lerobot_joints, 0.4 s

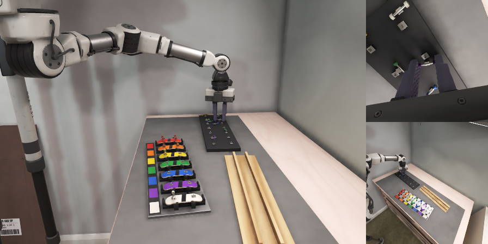R joints -59 97 111 69 75 73 -68, 801 289 36, 1 0 -100, 88 -47 1, 24. Torso joints 609. Base. Camera 500 -749 375, 13 94 -31, 99 -15 -2
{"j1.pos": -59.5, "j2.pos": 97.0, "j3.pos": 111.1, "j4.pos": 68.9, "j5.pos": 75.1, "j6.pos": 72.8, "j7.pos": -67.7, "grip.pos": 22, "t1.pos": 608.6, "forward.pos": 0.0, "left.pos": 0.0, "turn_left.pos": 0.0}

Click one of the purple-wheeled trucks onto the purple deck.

{"j1.pos": -60.7, "j2.pos": 100.1, "j3.pos": 109.5, "j4.pos": 72.5, "j5.pos": 73.9, "j6.pos": 74.7, "j7.pos": -67.2, "grip.pos": 0, "t1.pos": 608.6, "forward.pos": -0.1, "left.pos": -0.2, "turn_left.pos": 0.0}
